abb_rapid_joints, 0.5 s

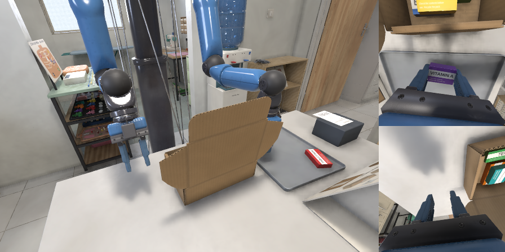R joints -4 -10 117 -2 -82 4, 463 -193 900, 42 0 -91, 0 100 0, 40. L joints 2 7 90 0 -97 75, 484 232 836, 1 0 -100, -98 22 -1, 59. Torso joints 745. Base. Camera 872 -197 1234, -80 32 -51, 40 91 -5
T_ROB_R: MoveAbsJ [-4.4,-9.9,116.8,-1.9,-82.0,4.3], vmax, fine, tool0;
T_ROB_R: g_MoveTo 40.4;
T_ROB_L: MoveAbsJ [2.4,7.3,90.2,0.1,-97.2,75.1], vmax, fine, tool0;
T_ROB_L: g_MoveTo 58.6;
Set_torso [745.5];
Set_base [0.0,0.0,0.0];

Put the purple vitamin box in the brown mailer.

T_ROB_R: MoveAbsJ [-4.4,-10.0,116.9,-1.8,-81.9,4.3], vmax, fine, tool0;
T_ROB_L: MoveAbsJ [2.4,7.4,91.9,0.1,-99.2,75.1], vmax, fine, tool0;
T_ROB_L: g_MoveTo 52.6;
Set_base [-0.1,-0.1,0.0];
